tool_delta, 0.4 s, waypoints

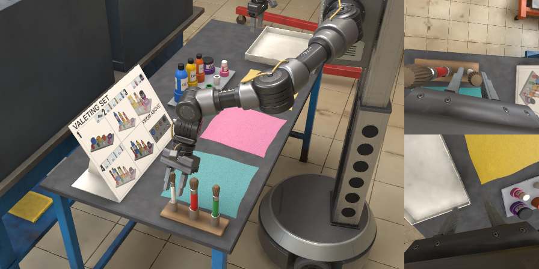R 248 918 2021, 0 100 0, -53 0 -85, 59. L -87 1011 1057, -23 90 -36, -84 0 54, 37. Base. Camera 1110, 0 60 80, 100 0 0

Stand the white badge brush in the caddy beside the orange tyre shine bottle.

R500500500 L500500500500500500493
